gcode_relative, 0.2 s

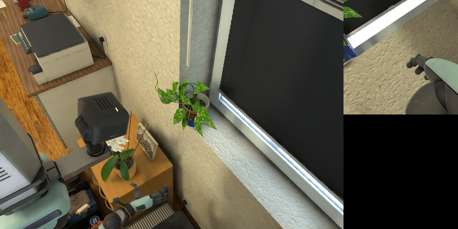R 370 74 240, 71 68 -19, 70 -68 19, 96, tips 15 -37 107, 29 132 104, 5 133 106, -19 133 102, -44 123 85. Base. Camera 156 -451 1405, 35 54 -77, 83 -56 -1

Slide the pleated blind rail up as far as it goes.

G91 G1 X21.9 Y-26.5 Z30.7 A0.9 B-1.0 C-3.4 S96.0
